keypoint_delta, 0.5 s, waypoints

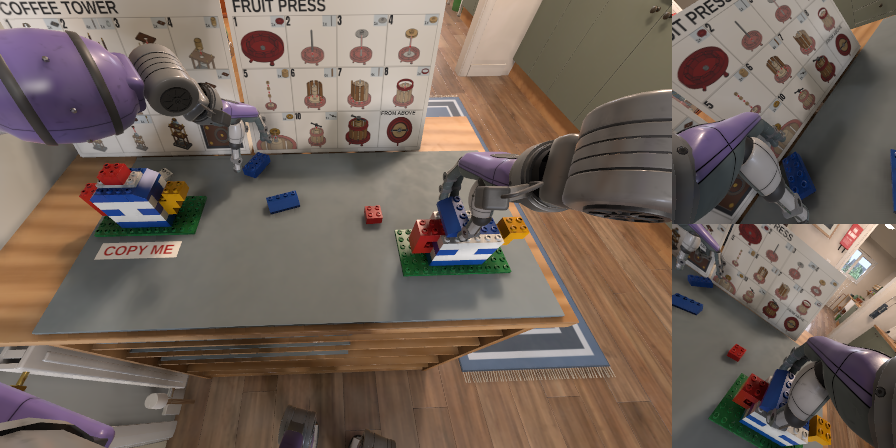R 183 312 238, 0 100 0, -3 0 100, 58, tips 15 11 124, 24 85 126, 6 85 126, -10 42 56. L -185 379 464, 0 100 1, -41 0 -91, 95, tips 15 9 124, 23 -101 126, 6 -100 125, -10 -40 66. Base. Head 15 55. Camera 438, 0 82 57, 100 0 0

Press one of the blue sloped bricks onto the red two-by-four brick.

R500516500503500514502500484t500520498i499491499m500490499r500501500 L500503500510500521491500478t500484501i500510500m500511500r500500500 B500500500
